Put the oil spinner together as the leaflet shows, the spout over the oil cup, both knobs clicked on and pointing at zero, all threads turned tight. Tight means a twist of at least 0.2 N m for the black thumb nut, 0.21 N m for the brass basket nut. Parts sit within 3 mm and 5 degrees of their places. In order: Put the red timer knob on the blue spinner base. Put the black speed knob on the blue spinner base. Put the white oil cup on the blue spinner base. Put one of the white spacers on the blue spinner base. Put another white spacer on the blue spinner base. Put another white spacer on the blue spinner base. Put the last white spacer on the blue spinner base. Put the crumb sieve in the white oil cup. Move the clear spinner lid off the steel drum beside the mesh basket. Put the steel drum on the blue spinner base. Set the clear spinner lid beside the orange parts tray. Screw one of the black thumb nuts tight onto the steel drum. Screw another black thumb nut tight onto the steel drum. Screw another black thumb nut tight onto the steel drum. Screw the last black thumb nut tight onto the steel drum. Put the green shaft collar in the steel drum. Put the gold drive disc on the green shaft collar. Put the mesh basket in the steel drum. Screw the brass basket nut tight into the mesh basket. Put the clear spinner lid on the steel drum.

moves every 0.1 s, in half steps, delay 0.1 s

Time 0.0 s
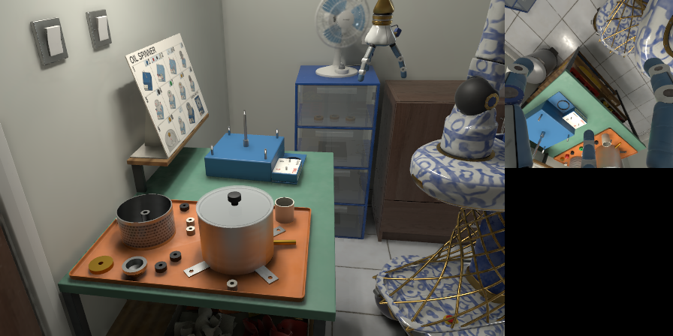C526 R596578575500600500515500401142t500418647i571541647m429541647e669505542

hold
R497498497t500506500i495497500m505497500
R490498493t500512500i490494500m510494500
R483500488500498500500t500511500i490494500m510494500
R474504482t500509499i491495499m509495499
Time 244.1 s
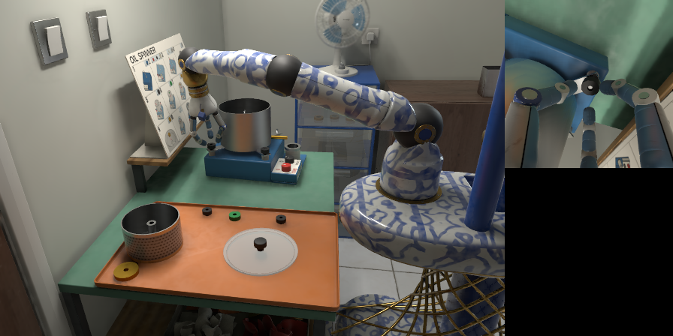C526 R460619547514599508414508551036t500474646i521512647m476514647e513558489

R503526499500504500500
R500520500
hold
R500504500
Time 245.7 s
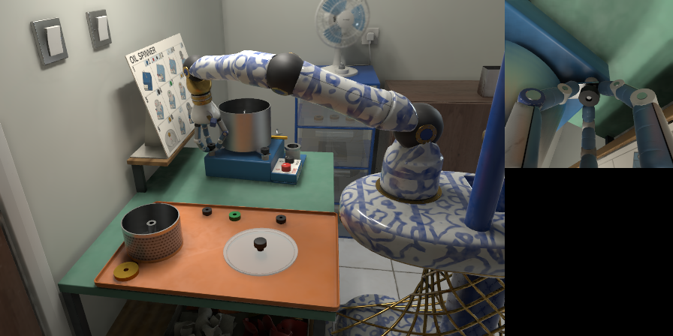C526 R460623546508599511402507516028t500478647i520511647m481511646e514555484

Rt500505500i495497500m504498500
Rt500502500i499499500m504497500
Rt500499500m505497500
Rt500504499i495497498m502499499
Rt500508497i490494495m506497496
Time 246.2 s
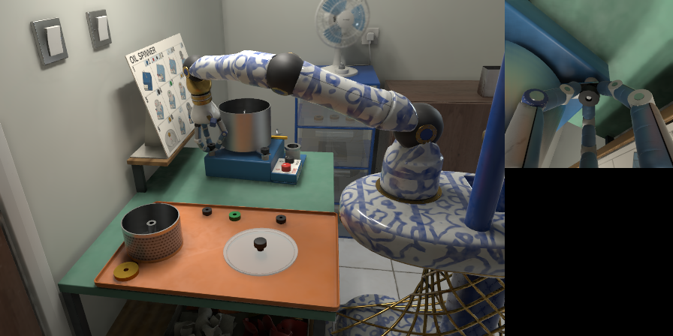C526 R460623546508599510402507516022t500481647i517510647m485509647e514555484

Rt500510496i487493494m509495495
R500500500500508500500m509495495
R499500502500544500500
R499500502500584500500i489493495
R499500502500606500500t500509496i488493494m509495495e489536534
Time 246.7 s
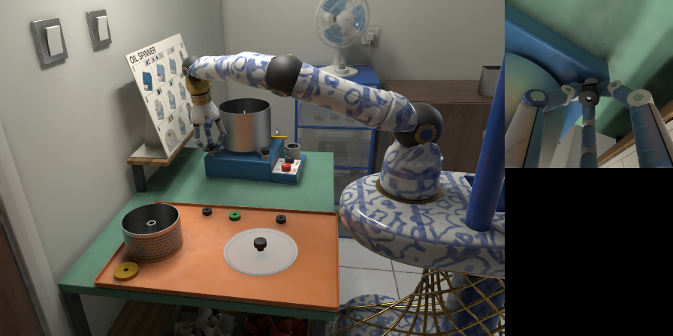C526 R460623546511599507411507546021t500481647i517510647m485508646e513558487

R499500504500602500500t500507497i491494496m508496497
R499500502500564500500t500503499i497498499m503499499
R499500502500524500500t500499500i500501500m500501500
Ri501502500m499501500
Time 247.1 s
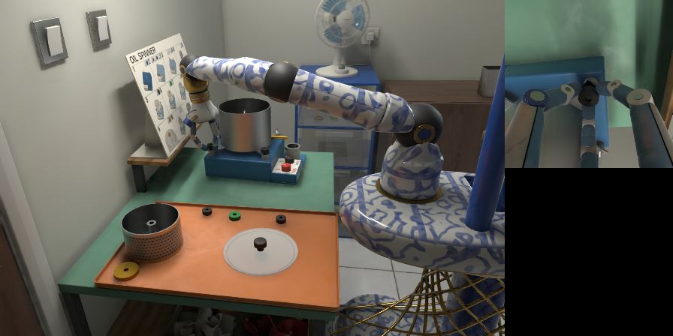C526 R460623546514599501443507582023t500480647i518509647m484509647e513562492

Rt500499500i501502500m498501500
R500500500500500500500t500498500i502502500m498501500
Ri502502500m498501500
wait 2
Ri499500500m499501500
R500500500500492500500t500500499m499501500
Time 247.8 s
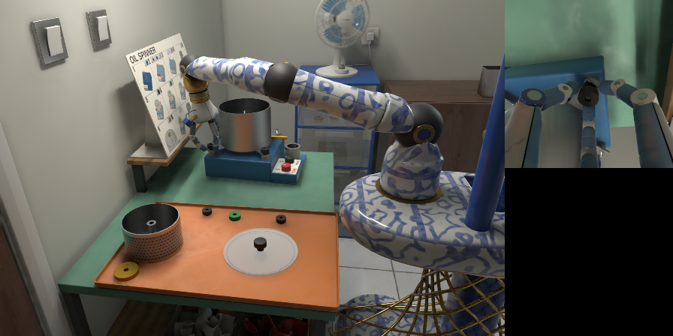C526 R460623546514599501443507582029t500477647i521512647m482510647e512562492

R500500500500456500500
R501498498500416500500
R501498498500398500500
R501498498500404500500t500502500i497498499m502498500e508474463
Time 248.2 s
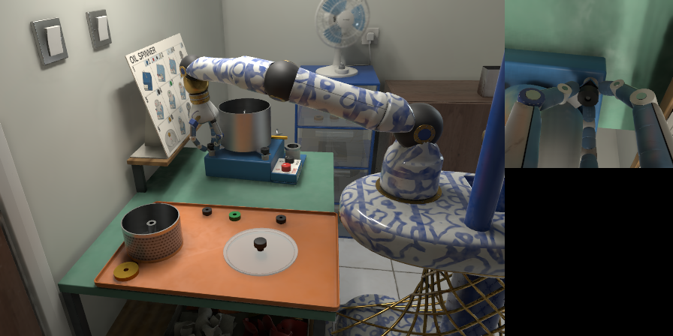C526 R460623546512599506415507553029t500477646i520512647m481511647e513558487

R501498498500436500500t500504500i495497499m504497500
R500498500502478501500t500504500i495497500
R500500500502536501500t500502500i500499500m505498500
R499500502500584500500t500499500m505498500
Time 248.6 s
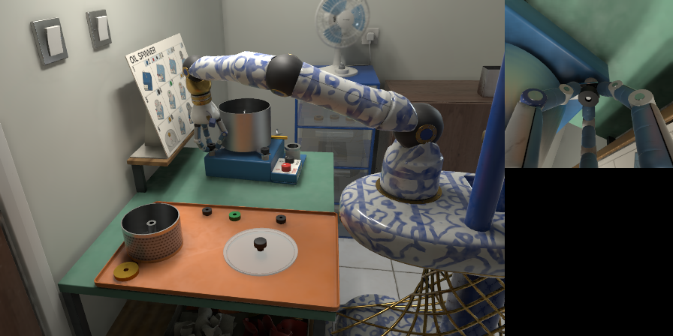C526 R460623546509599510403506522024t500479647i518510647m484509647e513557485

R499500504498606499500t500503499i494497498m503497498
R501500504498602499500t500504498i493497497m504496497
R502502501500566500500t500502499i498499499m500499499
Rt500499500i502501501m498500501
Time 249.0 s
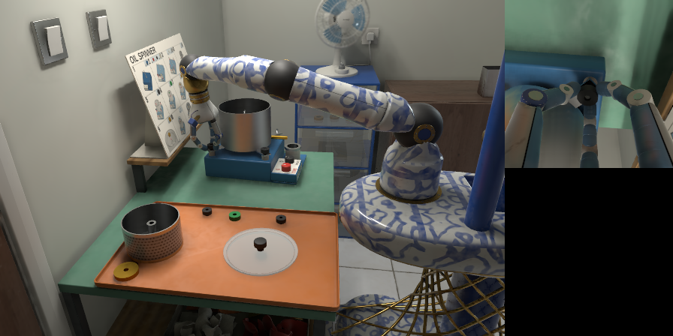C526 R460623547514599502439507579022t500479647i517509647m486510647e513561492

R503500499500504500500i503502501m497501501
R500500500t500498500i503502500m497501500
Rt500497500i504502500m496501500
Rt500498500
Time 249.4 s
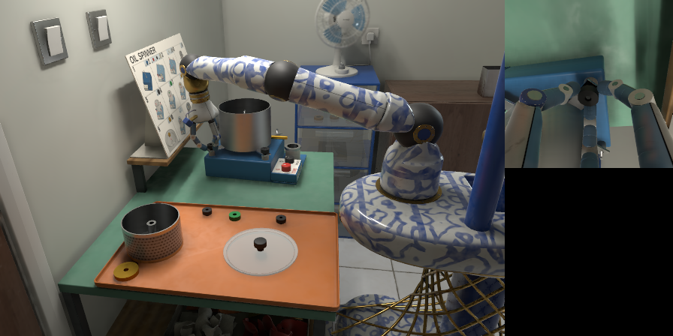C526 R460623547514599501443506582027t500478647i520511647m484511647e513561492

hold
R500500500500492500500e497506495
R501500498500456500500e497496482
R501500498500416500500t500501500i499500500m498500500
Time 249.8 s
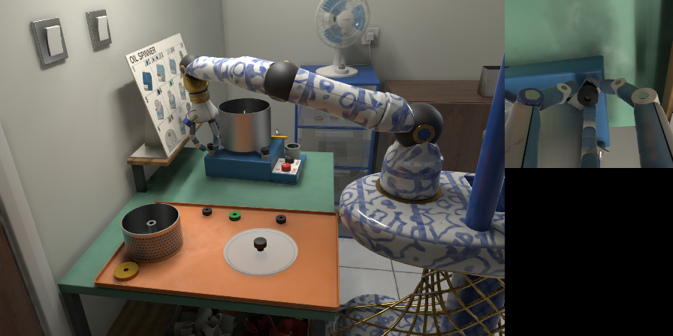C526 R460623547513599502439507579031t500476647i522512647m481512647e513561491

R501498498500398500500
R501498498500404500500t500503500i496499499m503497499e507474464
R501498498500436500500t500505500i494497499m506497499
R502498501503478499500t500505500
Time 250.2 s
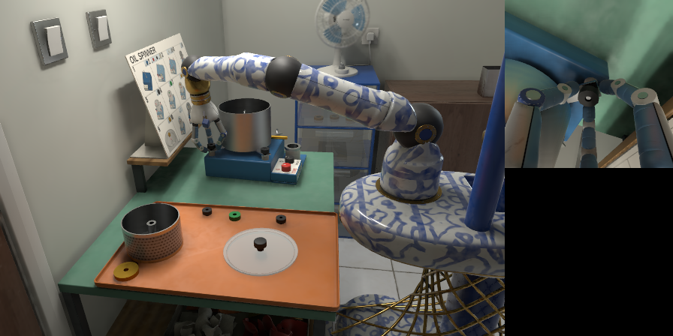C526 R460623546509599510403507523028t500478647i520511647m481511647e514556485

R500500500501536498500t500505500i495498500m504498500
R499500502500584500500t500502499i497498499m503498499
R499500504500606500500t500506497i492496496m508494496
R499500502500602500500
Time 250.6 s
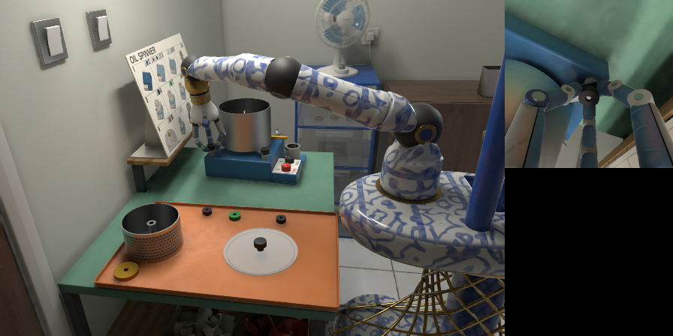C526 R460623546512599506416507554023t500481647i518509647m484510647e513560489

R499502502500566500500t500503499i497499499m502499499
Rt500500501i501501501m499501501
R500500500t500499501i501502501m498502501
Rt500498500i502503500m497502500
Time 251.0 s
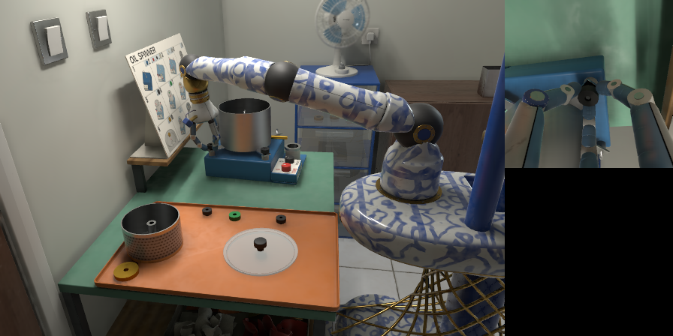C526 R460623547514599502443507582024t500480648i519509647m484510647e513562492

Rt500498499i503503500m497502500
Rt500497499i504503500m496503500
Ri502501500m497502500
R500500500500494500500e497504495
